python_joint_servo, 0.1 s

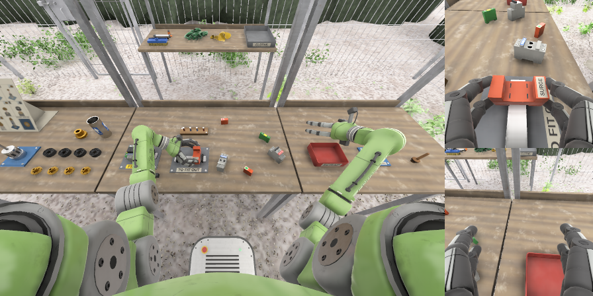R joints 43 -3 52 75 69 -100 82, 590 -465 214, 81 7 -58, 9 -100 0, 126, tips 18 -74 147, 18 74 147, -18 74 147, -18 -74 147. L joints 17 2 63 23 97 -128 33, 536 140 57, 0 -80 -61, -100 0 0, 76, tips 18 46 146, 18 -46 146, -18 -46 146, -18 46 146. Torso joints 721. Base. Head 0 54. Camera 107 0 717, 58 0 -81, 0 -100 0
right.servo_j([0.757, -0.050, 0.916, 1.302, 1.201, -1.737, 1.426])
right.gripper.move(0.126)
right.move_thumb(0.018, -0.074, 0.147)
right.move_index(0.018, 0.074, 0.147)
right.move_middle(-0.018, 0.074, 0.147)
right.move_ring(-0.018, -0.074, 0.147)
left.servo_j([0.305, 0.027, 1.095, 0.409, 1.690, -2.236, 0.573])
left.gripper.move(0.076)
left.move_thumb(0.018, 0.046, 0.146)
left.move_index(0.018, -0.046, 0.146)
left.move_middle(-0.018, -0.046, 0.146)
left.move_ring(-0.018, 0.046, 0.146)
torso.move(0.721)
base.move(0.000, 0.000, 0.000)
head.move(-0.001, 0.950)

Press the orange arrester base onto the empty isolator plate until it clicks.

left.servo_j([0.304, 0.019, 1.096, 0.417, 1.682, -2.227, 0.568])
left.gripper.move(0.061)
left.move_thumb(0.018, -0.004, 0.128)
left.move_index(0.018, 0.021, 0.114)
left.move_middle(-0.018, 0.021, 0.114)
left.move_ring(-0.018, -0.022, 0.113)
